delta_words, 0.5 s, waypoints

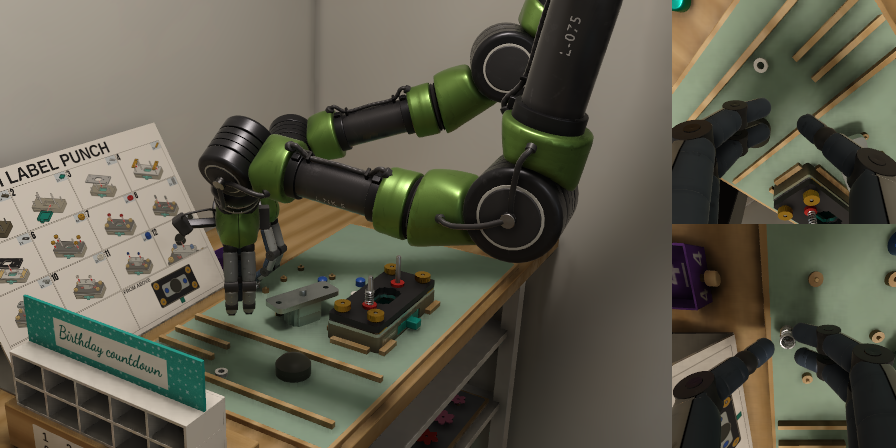R -126 585 1260, 0 100 0, 90 0 -44, 15, tips 0 -17 145, 12 15 146, -12 16 146. L -123 519 1023, 0 100 -1, -15 1 99, 21, tips 0 20 146, 12 -19 147, -12 -19 147. Base. Camera 630, 1 37 93, 100 -2 0

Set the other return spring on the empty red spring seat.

R down 10 tipaway 0 close 6t500504500i500496500m500496500 L right 0 open 1t500501500i500500500m500500500 B500500500
